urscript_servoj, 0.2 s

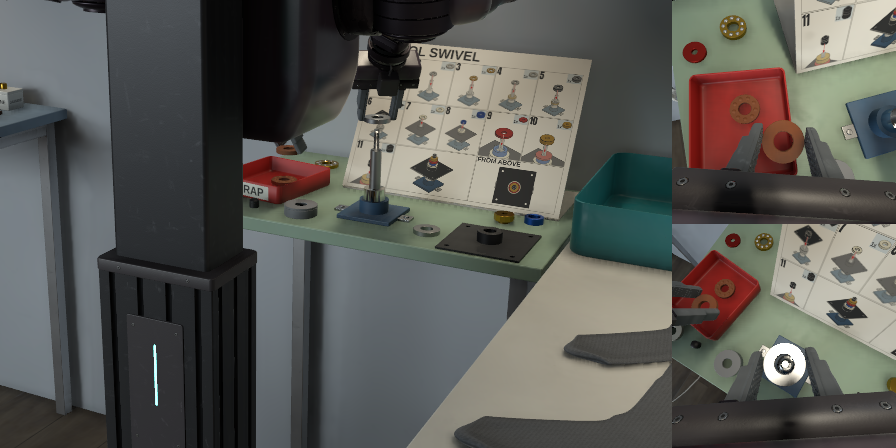R joints 99 35 -100 117 -61 -20 -44, 495 -20 186, 44 28 -85, 54 -84 1, 45. L joints 85 56 -101 116 -50 -27 -61, 517 157 104, 49 -19 -85, -36 -93 0, 45. Torso joints 734. Base. Camera -1122 -642 560, 87 37 -32, 40 -92 3
servoj([1.7248, 0.6167, -1.7426, 2.0432, -1.0680, -0.3420, -0.7737]) # right
rq_move(151) # right
servoj([1.4756, 0.9840, -1.7570, 2.0290, -0.8708, -0.4755, -1.0658]) # left
rq_move(151) # left
set_torso([0.734])
set_base([0.000, 0.000, 0.0000])

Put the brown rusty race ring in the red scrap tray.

servoj([1.7173, 0.6107, -1.7450, 2.0384, -1.0603, -0.3495, -0.7770]) # right
rq_move(172) # right
servoj([1.4423, 1.0618, -1.8108, 1.9907, -0.7616, -0.4741, -1.1464]) # left
rq_move(172) # left
set_torso([0.735])
set_base([0.000, 0.000, -0.0001])
